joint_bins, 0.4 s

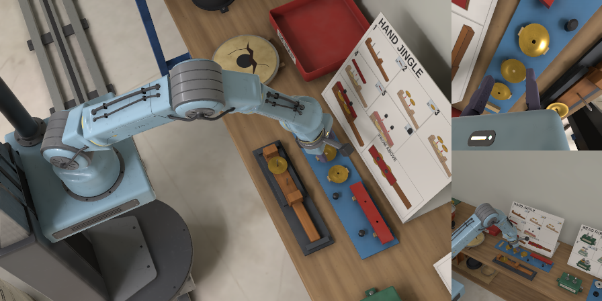R joints 30 50 18 100 -66 28 -112, 612 -206 55, 24 -22 -94, -68 -73 -1, 58. Torso joints 537. Camera 253 -792 1454, 9 45 -89, 92 -38 -10

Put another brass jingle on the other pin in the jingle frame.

123 134 122 127 124 121 138 204 128
